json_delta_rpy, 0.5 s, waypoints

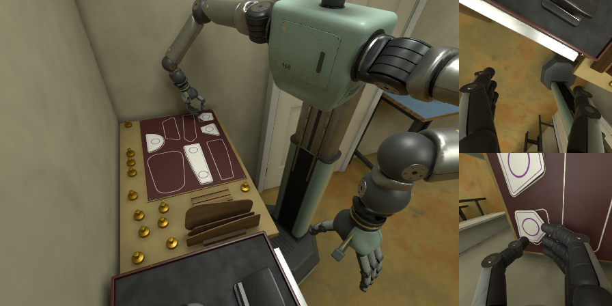R 126 -618 912, -37 21 -91, 78 -46 -42, 20, tips 0 -20 145, 23 18 147, 0 18 147, -23 18 147. L 379 381 1116, -1 0 -100, 0 -100 0, 126, tips 0 76 145, 23 -74 147, 0 -74 147, -23 -74 147. Base. Camera 758 417 1676, -47 -57 -67, -78 63 2

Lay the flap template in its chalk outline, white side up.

{"right": {"position": {"x": -0.7, "y": 2.8, "z": 1.3}, "rotation": {"roll": -0.4, "pitch": -1.0, "yaw": 3.0}, "grip": 0.19, "thumb": {"thumb_x": 0.0, "thumb_y": -3.0, "thumb_z": 0.0}, "index": {"index_x": 0.0, "index_y": 3.0, "index_z": 0.0}, "middle": {"middle_x": 0.0, "middle_y": 3.0, "middle_z": 0.0}, "ring": {"ring_x": 0.0, "ring_y": 3.0, "ring_z": 0.0}}, "left": {"position": {"x": 0.1, "y": 0.1, "z": 0.0}, "rotation": {"roll": -0.1, "pitch": 0.0, "yaw": 0.0}}, "base": {"forward": -0.1, "left": -0.1, "turn_left": 0.0}}
